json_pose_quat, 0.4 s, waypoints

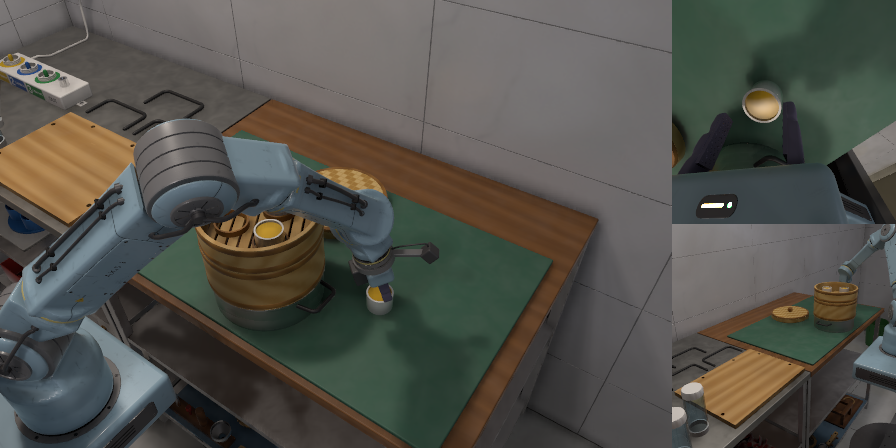R 495 -342 81, 17 -16 -97, -67 -74 1, 63. Camera -89 -676 865, 59 44 -68, 58 -81 -3
{"arm": {"position": [0.495, -0.342, 0.081], "rotation": [0.046, 0.926, -0.358, 0.109], "gripper": 0.063}}

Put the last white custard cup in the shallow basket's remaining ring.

{"arm": {"position": [0.497, -0.338, 0.041], "rotation": [0.041, 0.927, -0.358, 0.105]}}
